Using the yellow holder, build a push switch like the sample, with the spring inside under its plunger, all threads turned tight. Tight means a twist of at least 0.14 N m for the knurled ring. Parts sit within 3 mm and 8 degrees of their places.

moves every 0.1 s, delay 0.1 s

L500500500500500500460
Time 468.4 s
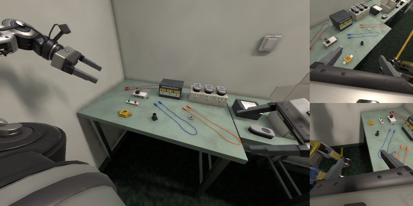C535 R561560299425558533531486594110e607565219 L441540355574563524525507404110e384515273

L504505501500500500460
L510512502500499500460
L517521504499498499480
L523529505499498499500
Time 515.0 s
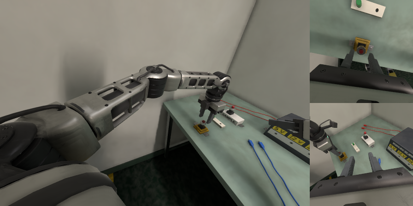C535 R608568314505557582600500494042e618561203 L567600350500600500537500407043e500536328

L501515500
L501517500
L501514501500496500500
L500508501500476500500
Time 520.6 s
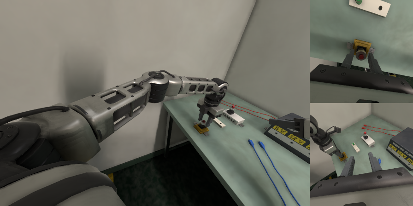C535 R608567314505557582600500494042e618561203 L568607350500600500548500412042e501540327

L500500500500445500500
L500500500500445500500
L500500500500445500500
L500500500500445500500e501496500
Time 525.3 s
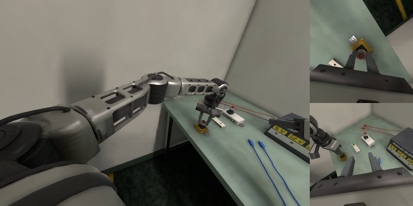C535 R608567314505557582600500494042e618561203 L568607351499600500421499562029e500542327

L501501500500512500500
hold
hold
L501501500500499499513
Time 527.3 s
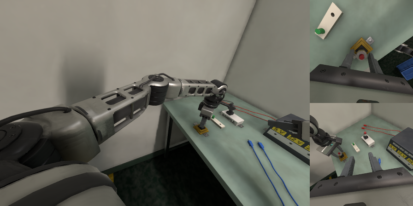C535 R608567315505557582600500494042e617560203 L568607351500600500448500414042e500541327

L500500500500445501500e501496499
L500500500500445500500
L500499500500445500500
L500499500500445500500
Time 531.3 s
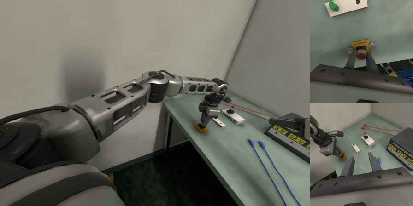C535 R608567314505557582600500494042e618561203 L568607351499600500482500402029e501540327

L501501500500555500500
L501501500500555500500
L501501500500555500500
L501501500500555500500
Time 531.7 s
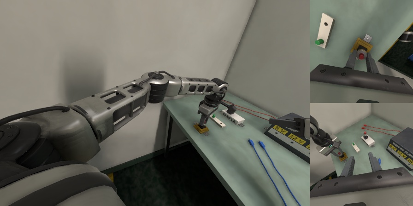C535 R608567314505557582600500494042e618561203 L568607351500600500416500446029e501541327

L501501499500555500500
L501501499500555500500
L501501499499555500500
L501501500499555500500
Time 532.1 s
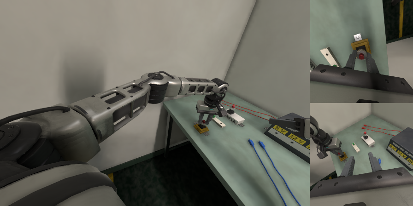C535 R608567314505557582600500494042e618561203 L568607351500600501403499526029e500541327

L500501500500551500500
L500501499500532500500
hold
hold
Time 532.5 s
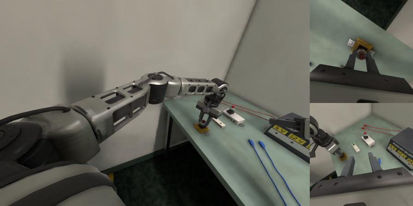C535 R608567314505557582600500494042e618561203 L568607351500600501441499581029e500542327

hold
L500501500500500500514
hold
L500500500
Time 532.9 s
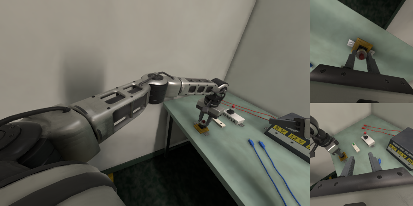C535 R608567314505557582600500494042e618561203 L568607350500600501442499582043e501542327

hold
L500499501500488500500
L500499501500466500500
L500500500500451499500e500497501
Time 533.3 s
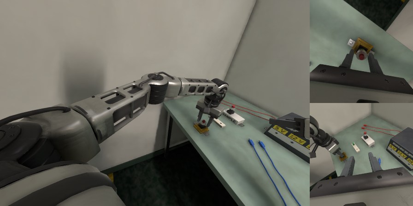C535 R608567314505558582600500494042e618561203 L568607351500600501432499573043e501542327

L500500500500446499500
L500500500500445500500
L500500500500445500500
L500500500500445500500
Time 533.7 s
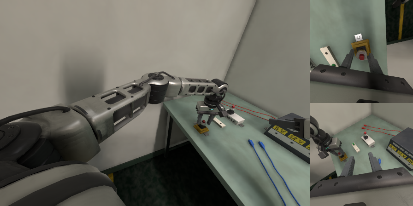C535 R608567314505557582600500494042e618561203 L568608350500600500400500501043e501542327

L500499500500445500500
L500500500500445500500
L500500500500445500500
L500500500500445499500
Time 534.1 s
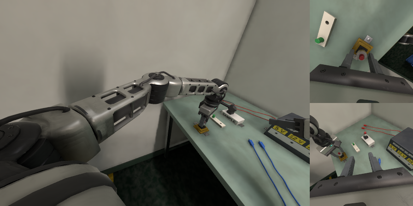C535 R608567314505557582600500494042e618561203 L568607351499600500432500427043e501541326

L500500500500446499500
L500500500500446500500
L500500500500445500500
L500499500500445500500
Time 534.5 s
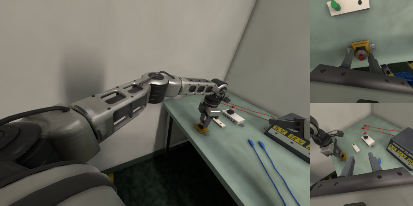C535 R608567314505558582600500494042e618561203 L568607350500600500508500400043e501541327

L500499501500445500500
L500500500500445500500e501496500
L500500500500445500500
L500500500500446500500
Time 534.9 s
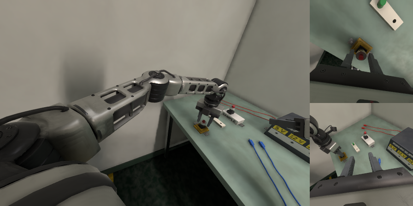C535 R608567314505558582600500494042e618561203 L568607351500600500579500438043e501540327

L500500500500446500500
L500500500500445500500
L500500500500445500500
L500500500500445500500
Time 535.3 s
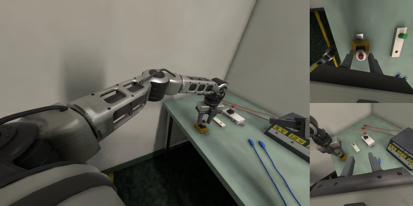C535 R608567314505558582600500494042e618561203 L568607351500600500599500516043e501539327

L500500499500445500500
L500499499500446500500
L500500500500446500500
L500500500500457500500
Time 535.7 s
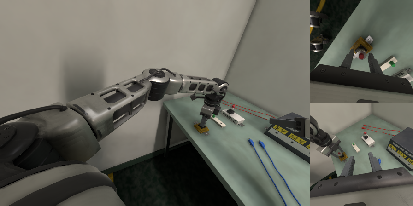C535 R608567314505557582600500494042e618561203 L568606350500600500556500583043e501538327

L500500500500479500500
hold
hold
L500500500500500500480
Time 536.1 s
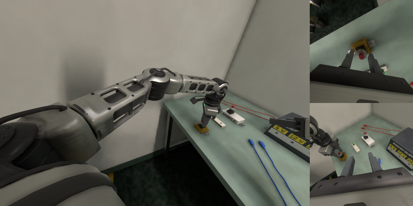C535 R608567314505558582600500494042e618561203 L568606351500600500529500596043e501538327

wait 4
L500500500500500500490
hold
hold
L500501500500523500500
L500501500500546500500
